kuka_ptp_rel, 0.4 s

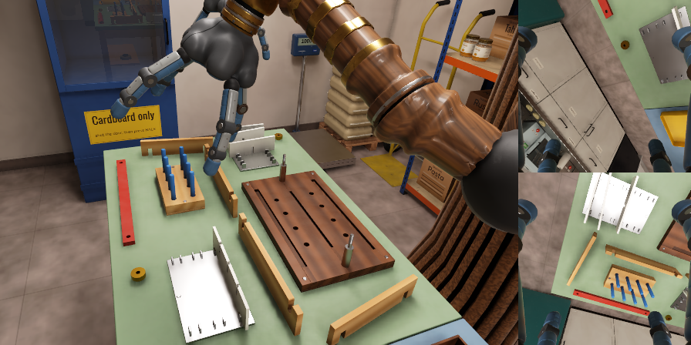R joints 44 85 -93 99 85 -88 -34, 705 -201 1178, 0 0 -100, 0 100 0, 195, tips 0 -110 179, 109 0 179, 0 109 179, -109 0 179. L joints 62 54 -77 122 37 -101 79, 708 323 1197, 48 11 -87, -65 -62 -44, 195, tips 0 110 179, 110 0 179, 0 -110 179, -110 0 179. Torso joints 544. Base. Camera 553 897 1475, 3 -84 -53, -100 -7 5

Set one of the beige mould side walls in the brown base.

L: PTP_REL {A1 4.23, A2 6.12, A3 -3.94, A4 2.96, A5 12.61, A6 -0.02, A7 -2.61}
